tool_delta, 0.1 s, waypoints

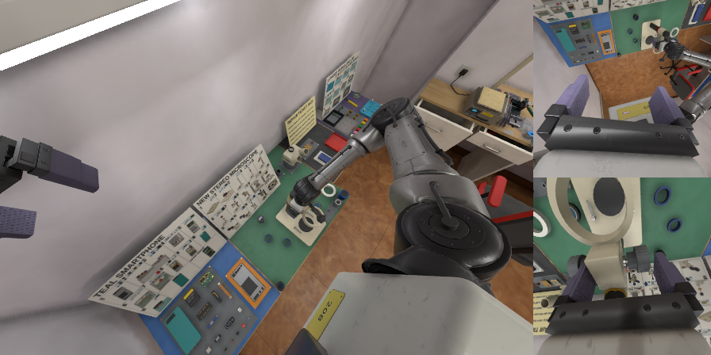R 140 748 242, 0 100 0, -66 0 -76, 90. L -277 218 79, 27 96 5, 82 -26 50, 94. Base. Camera 971, 0 89 46, 100 0 0

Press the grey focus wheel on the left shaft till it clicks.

R500500500500500500500 L500500501500500499500 B500500500
